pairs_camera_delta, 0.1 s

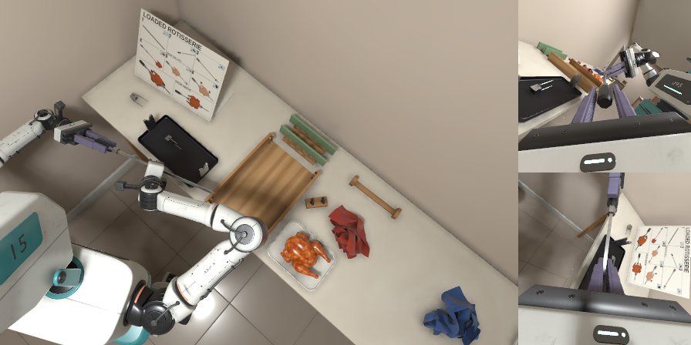R -380 -23 1123, -30 -36 88, 36 -90 -25, 7. L -541 -92 1142, 91 39 -9, -25 36 -90, 39. Base. Camera 1286, 9 -32 -94

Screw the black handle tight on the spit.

R: position x=+0 y=+0 z=-1 rotation rx=+0.1 ry=-0.1 rz=+0.0 grip=-7 | L: position x=+0 y=+0 z=-1 rotation rx=-25.5 ry=-10.6 rz=+2.4 | base forward=+0 left=+0 turn_left=+0.0
